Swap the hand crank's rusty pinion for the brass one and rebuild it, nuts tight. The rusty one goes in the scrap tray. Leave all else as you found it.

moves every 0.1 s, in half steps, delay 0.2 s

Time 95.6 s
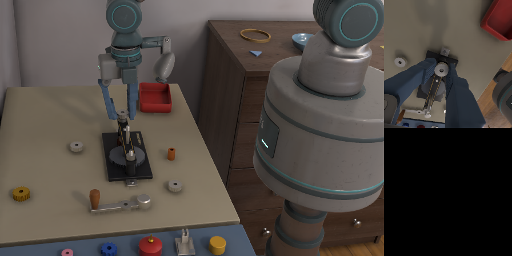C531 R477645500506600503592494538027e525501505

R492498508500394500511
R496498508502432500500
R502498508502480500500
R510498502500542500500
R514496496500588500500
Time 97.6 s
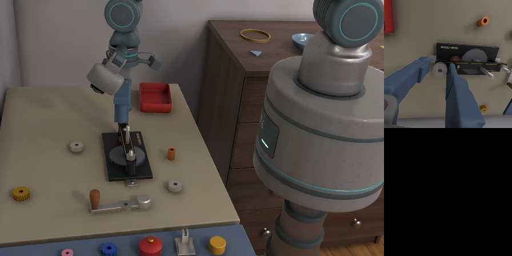C531 R473645494500600493491493401038e525501505

R488498510500614500500
R490498514500614500500
R494496516502614500500
R498496516502614500500
R500498516502614502500
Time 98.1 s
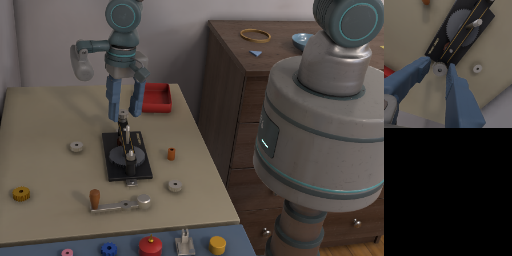C531 R470645496494600497411493456038e525501505

R504498518500614502500
R508498516500614500500
R510498516500614500500
R512498512502608500482
R512498504502570500500
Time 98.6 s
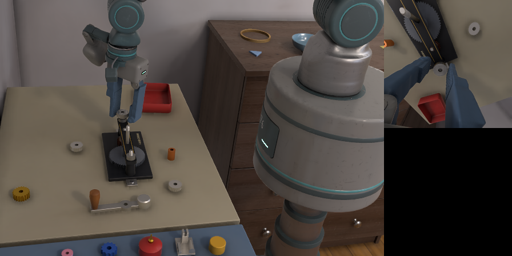C531 R470645501494600503415493553038e525501505

R508498496500528500500
R506498496
hold
hold
R502496498500498500492
hold
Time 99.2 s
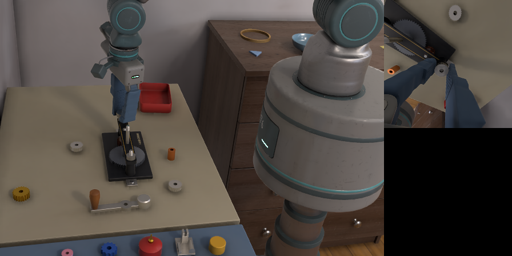C531 R472645501496600506444493583027e525501504

R502496500500500500500
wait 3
R502496498
hold
hold
R498494494500454500500
R494494490500410500500
R494494486500388500500
